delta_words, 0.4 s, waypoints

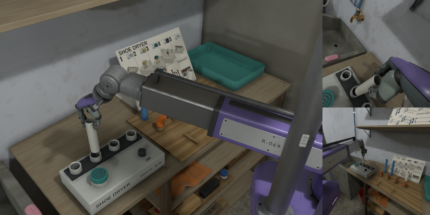R -243 678 820, 0 100 0, -89 0 45, 24, tips 15 25 122, 24 64 123, 6 64 123, -8 28 65, -16 31 56. Base. Camera 918, 0 60 80, 100 0 0

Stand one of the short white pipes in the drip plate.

R left 1 down 7 near 2 tipaway 0 close 15t502523492i499488497m500490496r500500499l500500501 B500500500
